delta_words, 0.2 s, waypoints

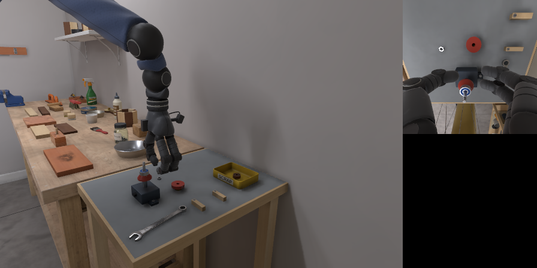R -121 319 693, -1 100 -1, 58 0 -81, 42, tips 0 -33 159, 15 31 160, -15 31 160. Base. Camera 405, 0 29 96, 100 -1 0

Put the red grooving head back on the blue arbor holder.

R right 43 down 41 away 23 ccw 1 open 1t500500500i500500500m500500500 B500500500
